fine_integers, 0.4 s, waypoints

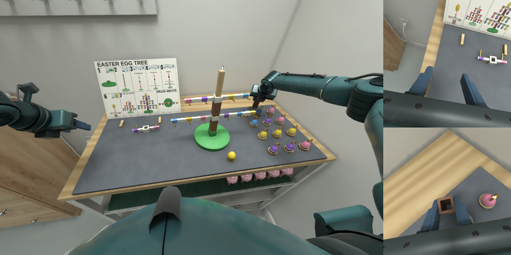R 683 -474 949, 55 -31 -77, -50 -87 -1, 26. L 480 338 1029, 57 0 -82, 0 -100 0, 56. Base. Camera 111 -12 1341, 71 -10 -70, -14 -99 0
68310,-47446,94867,27170,-7252,9702,2645,47971,33773,102865,29948,-31,9379,5611,0,0,0

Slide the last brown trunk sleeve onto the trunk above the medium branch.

70540,-41575,101439,29343,-1252,10439,88,47948,33799,102856,29961,-18,9363,5611,-7,-7,-2
